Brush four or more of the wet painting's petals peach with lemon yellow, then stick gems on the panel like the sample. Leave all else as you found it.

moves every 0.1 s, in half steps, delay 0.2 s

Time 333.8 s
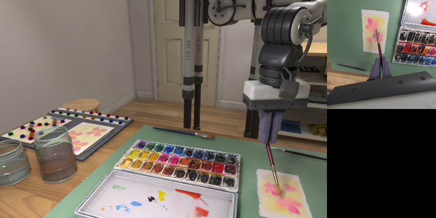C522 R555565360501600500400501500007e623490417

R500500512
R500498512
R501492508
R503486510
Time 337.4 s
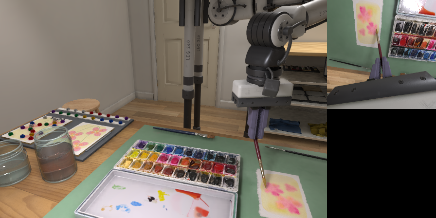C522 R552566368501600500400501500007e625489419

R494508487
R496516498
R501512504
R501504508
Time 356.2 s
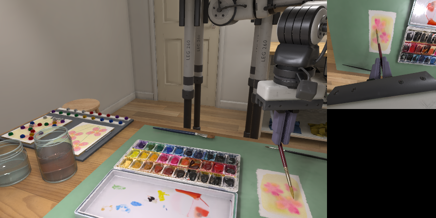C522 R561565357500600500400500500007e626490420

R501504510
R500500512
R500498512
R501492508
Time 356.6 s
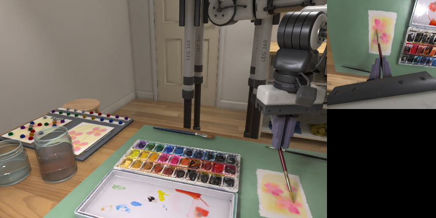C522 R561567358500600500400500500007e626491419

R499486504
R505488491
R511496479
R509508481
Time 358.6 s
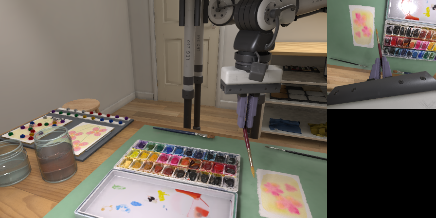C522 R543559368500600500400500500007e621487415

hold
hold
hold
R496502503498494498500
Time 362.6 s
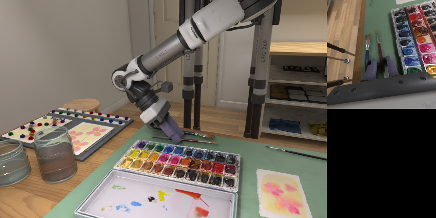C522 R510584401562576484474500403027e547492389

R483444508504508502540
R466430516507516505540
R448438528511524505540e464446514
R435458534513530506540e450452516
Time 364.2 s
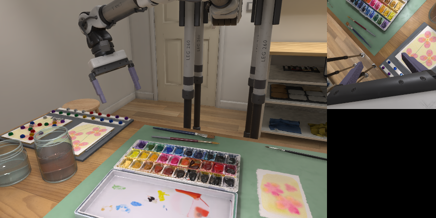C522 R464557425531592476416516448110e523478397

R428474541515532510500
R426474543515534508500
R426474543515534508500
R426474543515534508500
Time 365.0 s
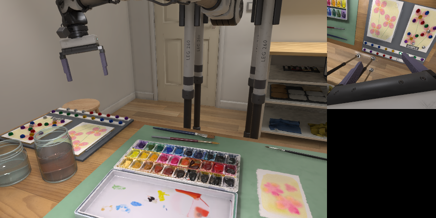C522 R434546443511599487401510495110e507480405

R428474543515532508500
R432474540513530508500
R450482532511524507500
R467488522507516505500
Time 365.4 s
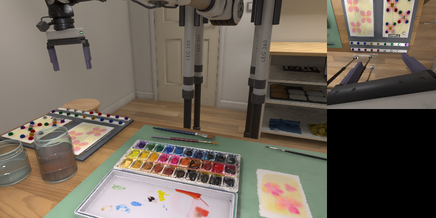C522 R421541451505600495401505516110e499482412

R485494510
hold
R500500500500500502500
hold
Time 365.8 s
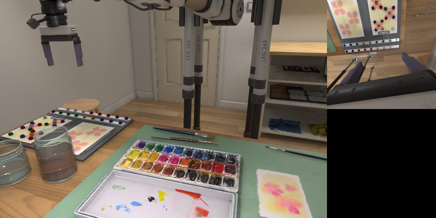C522 R414538455501600500404501528110e494483416

hold
hold
R496516501500496500460
R491536507500494500460
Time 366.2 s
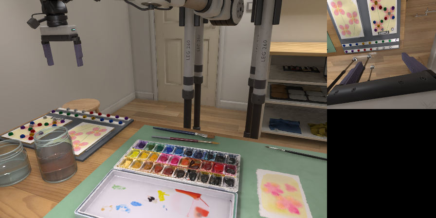C522 R414538455500600500404500528110e495483415

R484566514500488500460
R477588521500484500460
R475602523500480500460
R475606523500480500460
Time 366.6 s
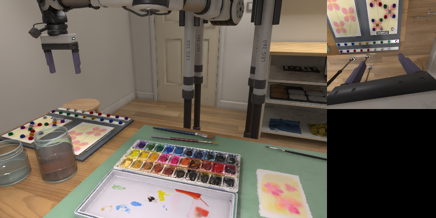C522 R411548457500600500403500522084e493486416

R475606523500478500460
R475600523500480500460
R480578518500486500471
R486552512500490502500
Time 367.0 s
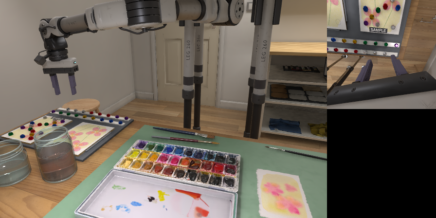C522 R406569462501600500400501508045e487497422

R493524505
hold
hold
hold
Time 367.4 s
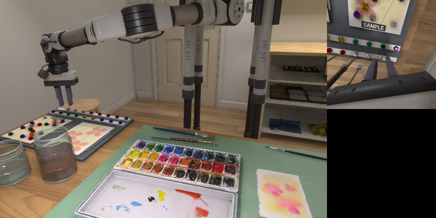C522 R404579464500600500400500502024e484503426

hold
R504508501
R506518503
R506524503
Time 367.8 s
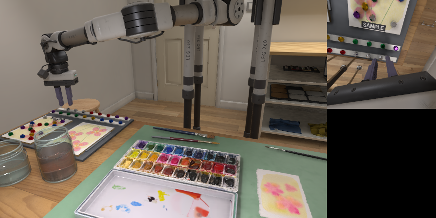C522 R404579464500600500400500502024e484503426

R502522502
R500514500
hold
hold
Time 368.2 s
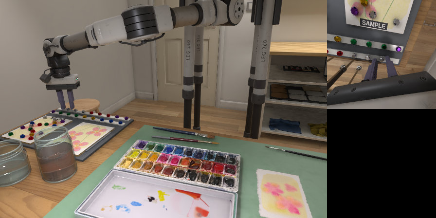C522 R404583465500600500400500502024e484505426

R500500500502500500476
hold
hold
hold
hold
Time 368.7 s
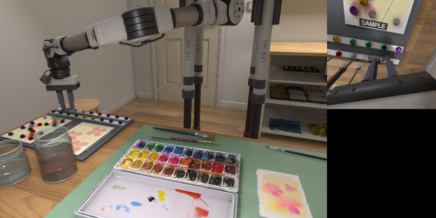C522 R404583464500600501400500502024e484506426

hold
hold
hold
R500486500
R502472496
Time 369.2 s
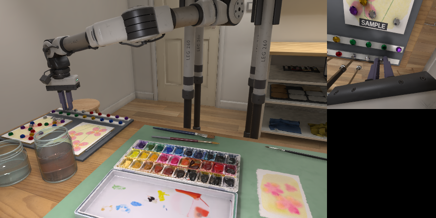C522 R404583464500600501400500502012e484506426

R514472482
R531484464
R552492440
R566494424
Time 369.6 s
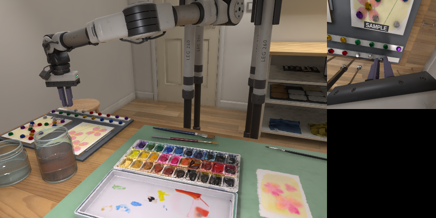C522 R406579462500600501400500502012e486503424

R575496415
R576500413
R576502413
R573500415
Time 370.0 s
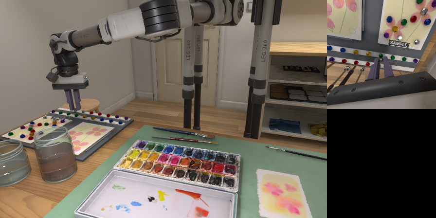C522 R418578449499600501400499502012e498501410

R573500415
R571500416
R561506431
R545510451
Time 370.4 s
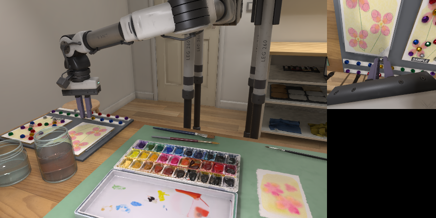C522 R435578429500600501400500502012e515499398

R523514475
R507512491
R500508500
R498504500
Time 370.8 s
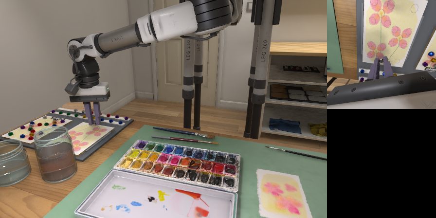C522 R443580420500600501400500502012e527499394

hold
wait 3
R500502500
R500506498
R500510498
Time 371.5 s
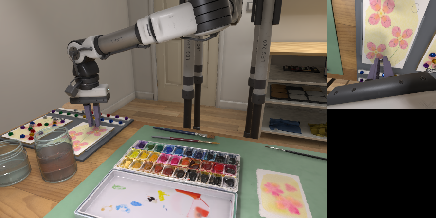C522 R443581420500600501400500502012e526499394

R500510500
R500508500
R500506500
R500504500
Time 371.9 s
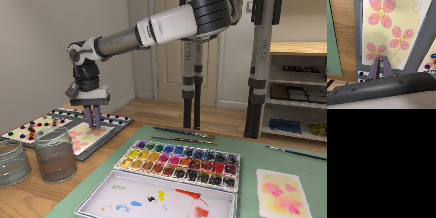C522 R443582420500600501400500502012e526500394

R500500500
hold
hold
hold
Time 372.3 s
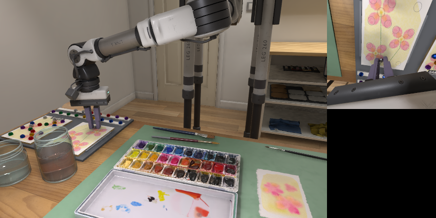C522 R443583420500600501400500502012e526500394

hold
hold
hold
R500502500
hold
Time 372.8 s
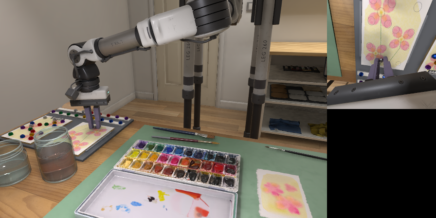C522 R443583420500600501400500502012e526500394

hold
R500502500500500500510
R500502500500500500508
hold
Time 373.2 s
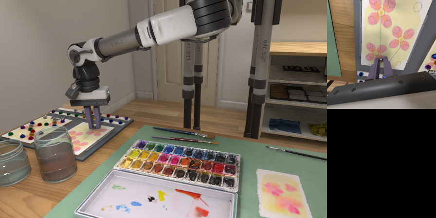C522 R443583420500600501400500502012e526500394

hold
hold
hold
R500492500
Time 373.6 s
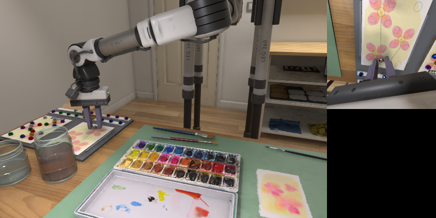C522 R443583420500600501400500502020e526501394

R500482500
R501476508500500500503
R503482523
R504488545
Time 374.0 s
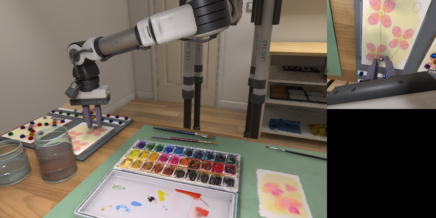C522 R443581420500600501400500502020e526500394

R506494563498500500500
R507500568
R507512555
R504514535
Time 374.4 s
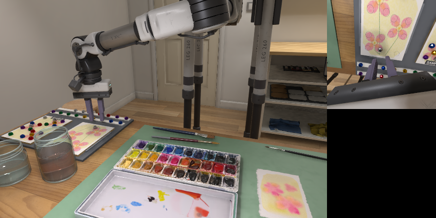C522 R443579428500600500400500502023e524498394

R502510516
hold
hold
hold
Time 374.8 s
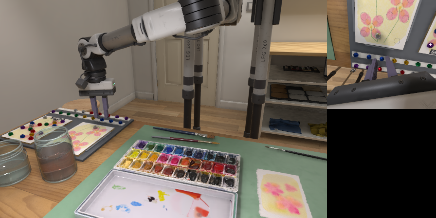C522 R444581436500600500400500502023e522499395

hold
R498510500
R498520502500500500477
hold
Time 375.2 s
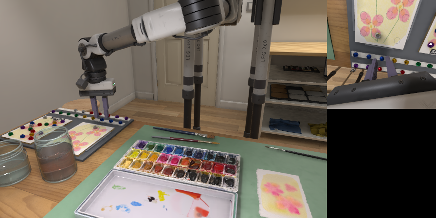C522 R444581437500600500400500502023e522499395

R500506500
R500500500
hold
hold
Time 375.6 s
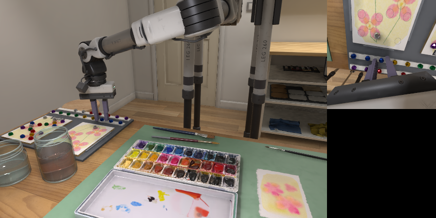C522 R444583437500600500400500502016e521500396

hold
hold
R500486500
R498474498
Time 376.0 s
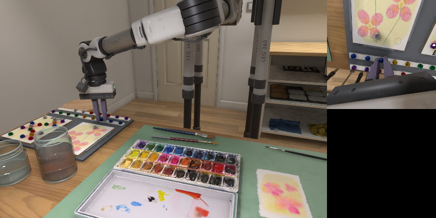C522 R444583437500600500400500502012e521500396

R488472486
R474484470
R456492452
R443496438
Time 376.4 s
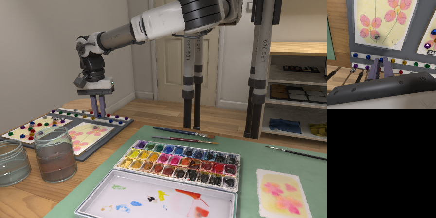C522 R443579435500600500400500502012e521498396

R438498432
R440500432
R451506443
R465510459
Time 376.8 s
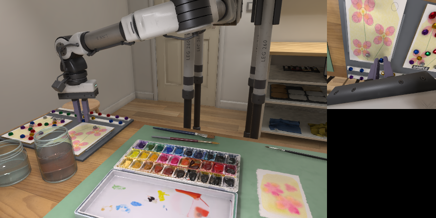C522 R433578424500600500400500502012e517499398

R481516477
R493518491
R500514498
hold
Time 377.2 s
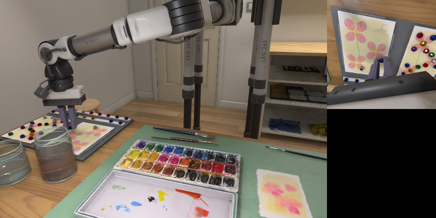C522 R425581415500600500400500502012e512501400

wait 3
R500500502
R502502502
R502504502
R502506500
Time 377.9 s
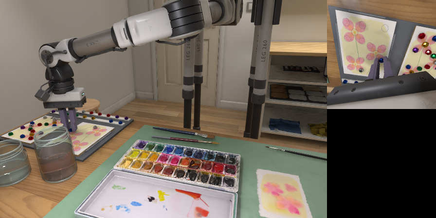C522 R425582415500600500400500502012e512502400

R500506500
R500506500
hold
R500500500
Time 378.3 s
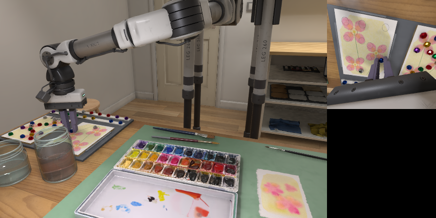C522 R426583415500600500400500502012e512502400

hold
hold
hold
hold
hold
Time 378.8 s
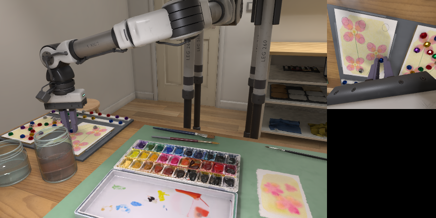C522 R426583415500600500400500502012e512502400

hold
R500502500
hold
hold
R500502500500500500510
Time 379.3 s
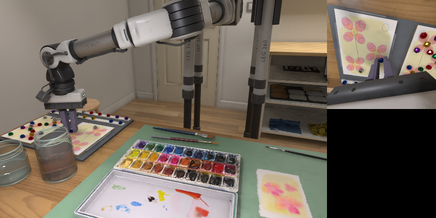C522 R426583415500600500400500502012e512502400

R500502500500500500508
hold
hold
hold
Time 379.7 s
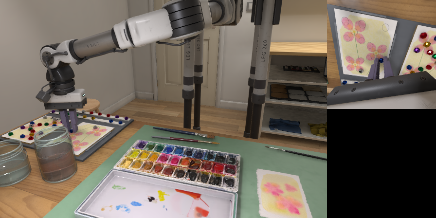C522 R426583415500600500400500502012e512502400

hold
R500492500
R500480500
R493476511500500500503
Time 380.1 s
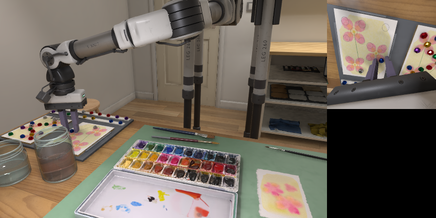C522 R426583415500600500400500502020e512503400

R482480530
R467488554
R452492578
R441496595
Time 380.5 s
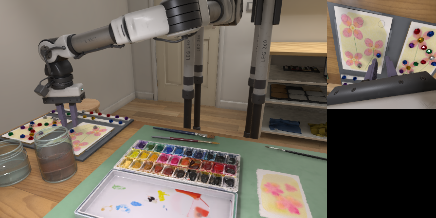C522 R423579419500600500400500502023e511501401

R439498601502502500500
R441500599
R441500599
R446504590
